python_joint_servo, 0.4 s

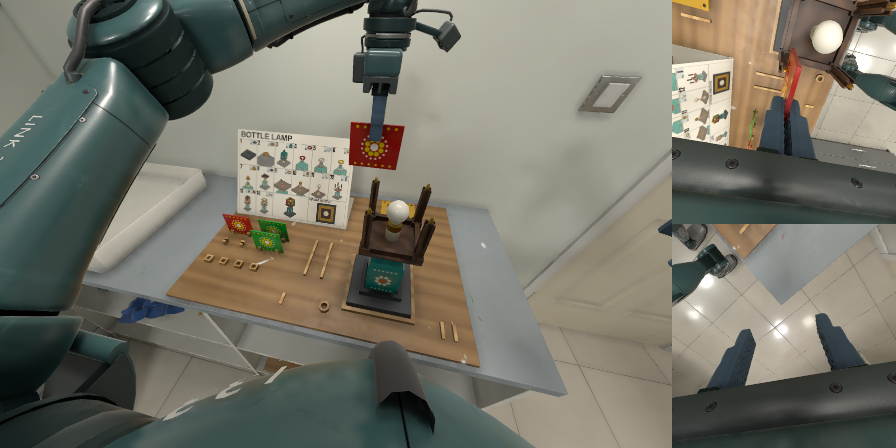R joints 107 73 -79 108 -76 114 -23, 379 -361 364, 0 1 -100, 88 -47 0, 63. L joints 114 7 -90 57 -71 106 -38, 522 31 415, -1 0 -100, -100 1 1, 3. Torso joints 415. Base. Head 12 43. Camera 111 17 568, 72 15 -68, 21 -98 0
right.servo_j([1.863, 1.269, -1.374, 1.892, -1.318, 1.983, -0.397])
right.gripper.move(0.063)
left.servo_j([1.989, 0.122, -1.562, 0.990, -1.241, 1.848, -0.666])
left.gripper.move(0.003)
torso.move(0.415)
base.move(0.000, 0.000, 0.000)
head.move(0.209, 0.749)

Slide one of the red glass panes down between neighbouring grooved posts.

right.servo_j([1.863, 1.267, -1.374, 1.891, -1.318, 1.983, -0.395])
left.servo_j([1.975, -0.058, -1.561, 0.824, -1.253, 1.830, -0.655])
left.gripper.move(0.000)
